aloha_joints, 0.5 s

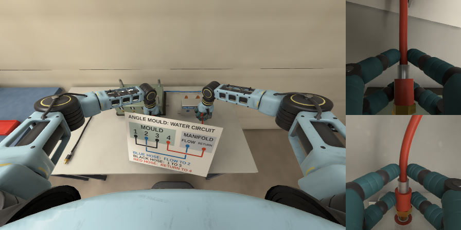R joints 76 32 -104 73 85 -68 -47, 523 -183 917, -4 0 -100, -2 100 0, 5, tips 19 -11 132, 19 10 131, -19 14 131, -19 -15 131. L joints 73 25 -99 74 82 -71 -38, 505 117 916, -6 -1 -100, -1 100 -1, 5, tips 19 10 132, 19 -11 131, -19 -4 126, -19 4 127. Torso joints 840. Base. Head 0 56. Camera 127 0 1528, 56 0 -83, 0 -100 0
[1.271, 0.433, -1.735, 1.286, 1.427, -1.247, -0.670, 0.04, 0.019, 0.010, 0.132, 0.019, -0.011, 0.131, -0.019, -0.004, 0.126, -0.019, 0.004, 0.127, 1.326, 0.556, -1.807, 1.280, 1.492, -1.186, -0.829, 0.04, 0.019, -0.011, 0.132, 0.019, 0.010, 0.131, -0.019, 0.014, 0.131, -0.019, -0.015, 0.131, 0.840, 0.000, 0.000, 0.000, 0.000, 0.976]

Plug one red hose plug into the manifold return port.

[1.268, 0.422, -1.733, 1.262, 1.433, -1.248, -0.683, 0.00, 0.019, -0.022, 0.110, 0.019, 0.032, 0.097, -0.019, 0.026, 0.104, -0.019, -0.026, 0.103, 1.309, 0.475, -1.780, 1.112, 1.521, -1.198, -0.921, 0.00, 0.019, 0.021, 0.111, 0.019, -0.033, 0.097, -0.019, -0.027, 0.100, -0.019, 0.028, 0.100, 0.840, 0.000, 0.000, 0.000, -0.001, 0.974]
